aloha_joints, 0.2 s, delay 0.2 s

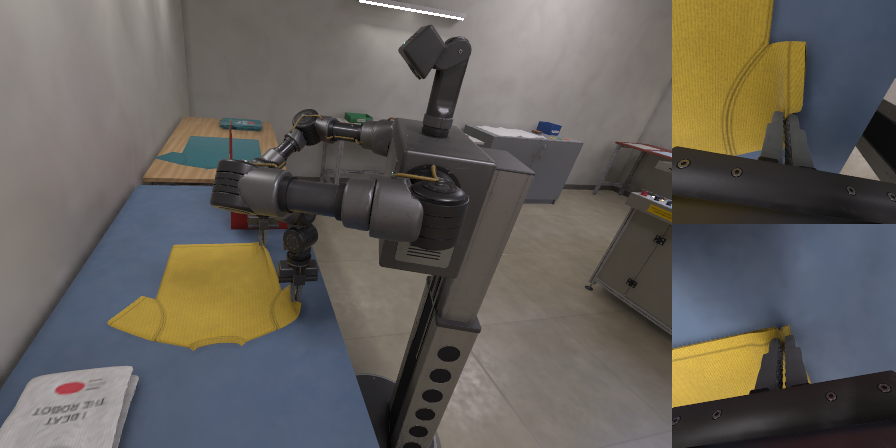R joints 87 30 -124 89 -55 -2 -141, 528 -275 21, 0 0 -100, -94 -35 0, 5. L joints 87 -6 -123 113 -61 -15 -44, 338 21 36, 1 0 -100, -94 -34 -1, 5. Torso joints 789. Base. Camera 213 811 714, 4 -89 -46, -99 -11 12
[1.520, -0.109, -2.148, 1.969, -1.057, -0.263, -0.768, 0.04, 1.526, 0.519, -2.162, 1.557, -0.958, -0.034, -2.454, 0.05, 0.789, 0.000, 0.000, 0.000]

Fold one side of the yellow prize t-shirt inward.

[1.607, -0.053, -2.096, 1.999, -1.073, -0.180, -0.795, 0.06, 1.550, 0.509, -2.153, 1.549, -0.980, -0.009, -2.451, 0.06, 0.789, 0.000, 0.000, -0.001]
